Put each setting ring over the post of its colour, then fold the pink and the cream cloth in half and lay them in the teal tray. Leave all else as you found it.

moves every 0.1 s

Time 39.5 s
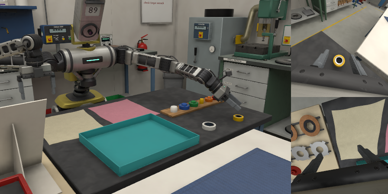C518 R390582508500600500580500561110e323546527 L610605537574560471463501407066e531569614

hold
L500501499
hold
hold
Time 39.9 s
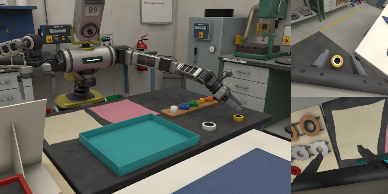C518 R390582508500600500580500561110e323546527 L610605536574560469461500408066e530569613

hold
L501506501
L501513501
L500521500
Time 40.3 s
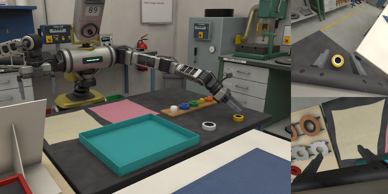C518 R390582508500600500580500561110e323546527 L611608536574560470462500408066e530570613

L500525500
L500523500
L500517499
L500509500
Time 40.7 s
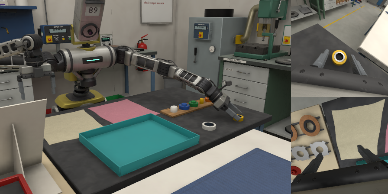C518 R390582508500600500580500561110e323546527 L611617536574560469462500408066e528574611

hold
L500500500
L500500500500500500460
L500499499500501500460
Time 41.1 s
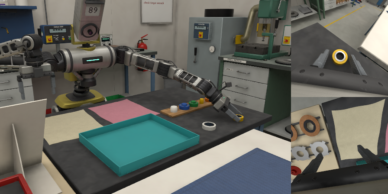C518 R390582508500600500580500561110e323546527 L611618536574560470462500408064e528574611

L500500500500500500460
L500500500500500500490
L500499500500500500490
L500492500500500500490
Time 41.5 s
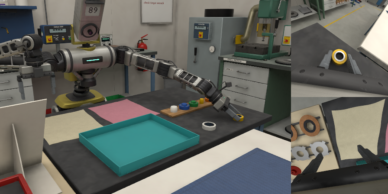C518 R390582508500600500580500561110e323546527 L611618536574560469461500408045e528574611

L500483500
L498471503
L495463508500498500500
L487470522500492500500
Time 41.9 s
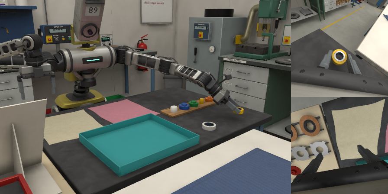C518 R390582508500600500580500561110e323546527 L610607538574560470462500407045e531570616

L479482534500486500500
L474492543500483500500e512497537
L472496545500482500500e509497532
L472499546500482500500e506500529
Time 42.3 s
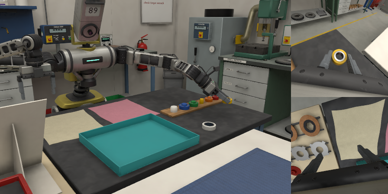C518 R390582508500600500580500561110e323547527 L599601554579560487484500401045e536568631

L471501546500482501500e504501524
L471504546500481501500e503500521
L471506545500481501500e501503519
L472507544501482500500e500505518
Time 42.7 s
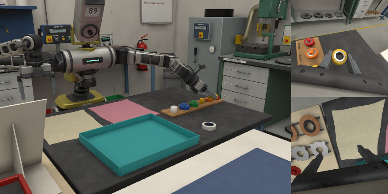C518 R390582508500600500580500561110e323547527 L587602574579560508510499401045e538569641

L474507541501484500500e500503516
L480507531501488501500
L487505519500492501500
L494503509
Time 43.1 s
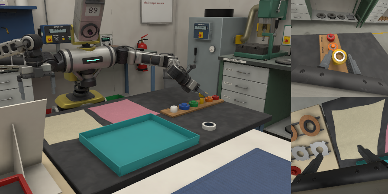C518 R390582508500600500580500561110e323546527 L578604587577560522528500404045e538570647

L497502504500498500500
hold
hold
hold
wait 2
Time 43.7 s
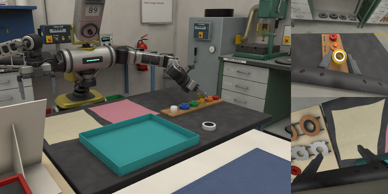C518 R390582508500600500580500561110e323546527 L577604588576560524530500404045e538570647

L501505499
L501510498
L500515498
L500517499
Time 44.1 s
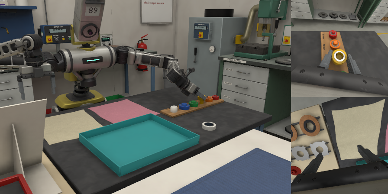C518 R390582508500600500580500561110e323546527 L578609587576560524530500404045e537572646

L500517500
L500514500
L500508500
hold
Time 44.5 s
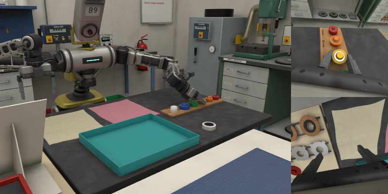C518 R390582508500600500580500561110e323546527 L578614587576560523530500404045e537574646

hold
L500501500500500500510
L500500500500500500508
L500500500
hold
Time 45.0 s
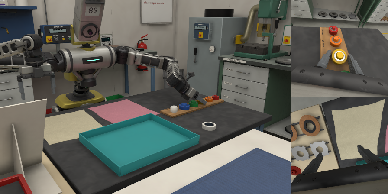C518 R390582508500600500580500561110e323546527 L578614587576560523530500404053e537574646

L500496500
L500489500
L500481495500501501500
L499473487500504502500
